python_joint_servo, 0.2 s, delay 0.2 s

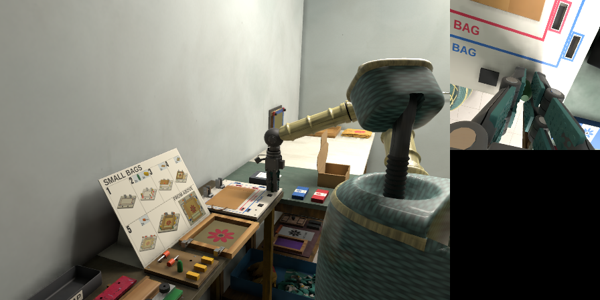R joints 148 51 21 103 -60 -68 8, 697 -450 25, 0 0 -100, 31 -95 0, 11. Torso joints 463. Camera -182 784 595, 67 -70 -25, -72 -69 -1
arm.servo_j([2.582, 0.882, 0.359, 1.806, -1.047, -1.182, 0.132])
arm.gripper.move(0.011)
torso.move(0.463)

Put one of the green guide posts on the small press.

arm.servo_j([2.584, 0.880, 0.357, 1.806, -1.038, -1.184, 0.129])
arm.gripper.move(0.029)
torso.move(0.462)
